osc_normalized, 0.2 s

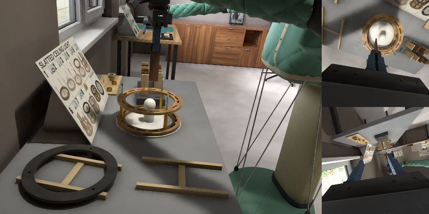R 702 -524 973, 15 89 -42, -99 17 1, 66. L 723 290 1061, 0 0 -100, 9 -100 0, 4. Camera 791 1214 1259, -10 -91 -41, -99 8 8

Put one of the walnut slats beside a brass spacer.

[-0.004, -0.002, 0.002, 0.000, 0.000, 0.000, -0.21, -0.028, 0.221, -0.070, 0.004, 0.001, 0.020, 1.00]
